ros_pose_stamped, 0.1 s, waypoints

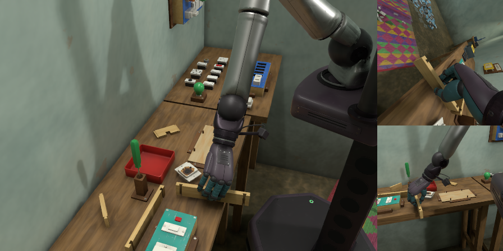R 191 494 36, 23 20 -95, -66 75 -1, 7, tips 16 36 124, 21 59 125, 4 57 125, -12 53 122, -28 55 110. Camera -138 954 682, 54 -60 -60, -75 -66 -2
pose: {position: {x: 0.1910, y: 0.4936, z: 0.0357}, orientation: {x: -0.348, y: 0.924, z: 0.052, w: 0.146}}
gripper: {position: 0.0065}
thumb: {thumb_x: 0.0163, thumb_y: 0.0364, thumb_z: 0.1240}
index: {index_x: 0.0212, index_y: 0.0593, index_z: 0.1254}
middle: {middle_x: 0.0038, middle_y: 0.0566, middle_z: 0.1251}
ring: {ring_x: -0.0123, ring_y: 0.0533, ring_z: 0.1218}
little: {little_x: -0.0276, little_y: 0.0545, little_z: 0.1096}

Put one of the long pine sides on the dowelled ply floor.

pose: {position: {x: 0.2023, y: 0.4748, z: 0.1045}, orientation: {x: -0.285, y: 0.949, z: 0.071, w: 0.115}}
gripper: {position: 0.0000}
thumb: {thumb_x: 0.0176, thumb_y: 0.0565, thumb_z: 0.1164}
index: {index_x: 0.0200, index_y: 0.0470, index_z: 0.1212}
middle: {middle_x: 0.0041, middle_y: 0.0516, middle_z: 0.1230}
ring: {ring_x: -0.0126, ring_y: 0.0515, ring_z: 0.1211}
little: {little_x: -0.0275, little_y: 0.0546, little_z: 0.1096}
